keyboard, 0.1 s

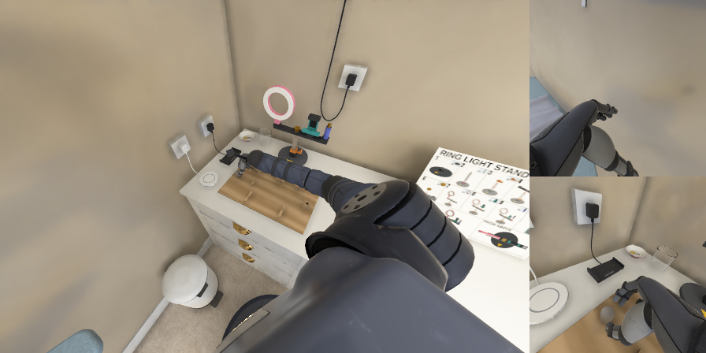R -121 646 596, -40 92 0, 2 1 100, 36, tips 15 22 124, 24 73 125, 7 73 125, -10 40 66, -21 39 59. L -625 275 -131, -35 61 70, 89 0 45, 96, tips 15 12 123, 21 -106 124, 4 -106 125, -13 -107 122, -28 -104 102. Base. Head -42 49. Camera 704, 0 76 65, 100 0 0

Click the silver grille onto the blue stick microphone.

R> a2 f7 thumb 0 -3 0 middle 0 1 1 ring 0 0 1
